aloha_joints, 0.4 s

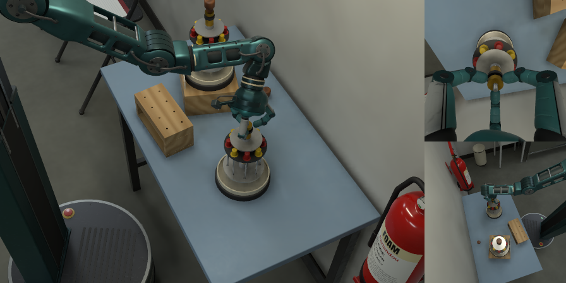R joints -12 45 47 -37 -108 -69, 578 44 244, 0 1 -100, 26 96 1, 30, tips 0 -24 135, 20 12 135, -20 12 136. Torso joints 836. Base. Camera 506 -996 1503, -1 62 -79, 100 4 1
[-0.211, 0.784, 0.813, -0.638, -1.892, -1.208, 0.20, 0.000, -0.024, 0.135, 0.020, 0.012, 0.135, -0.020, 0.012, 0.136, 0.836, 0.000, 0.000, 0.000]

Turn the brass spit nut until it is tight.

[-0.228, 0.599, 1.167, -0.692, -1.629, -1.812, 0.21, 0.000, -0.024, 0.136, 0.020, 0.012, 0.136, -0.020, 0.012, 0.137, 0.836, 0.000, 0.000, 0.000]
